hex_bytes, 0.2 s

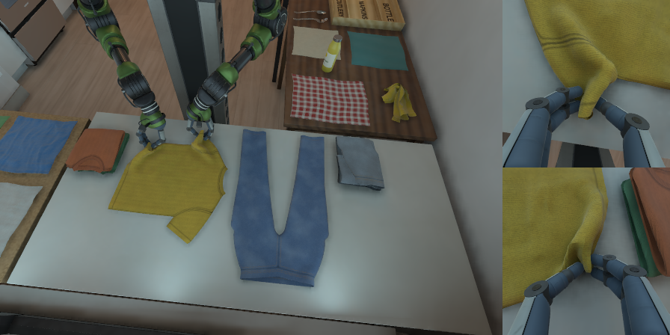R -371 819 551, -31 89 -33, -94 -24 24, 8, tips 0 -12 144, 12 13 146, -12 13 147. L -173 818 597, -2 98 -22, -100 -3 -4, 10, tips 0 15 145, 12 -14 146, -12 -12 146. Base. Camera 838, 3 88 48, 100 -3 0

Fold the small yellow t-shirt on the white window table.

7F97FF7FD74A9557F1EA28008008008008008008008008007FC8017FF7E38A87FEE97800800800800800800800800800800800800
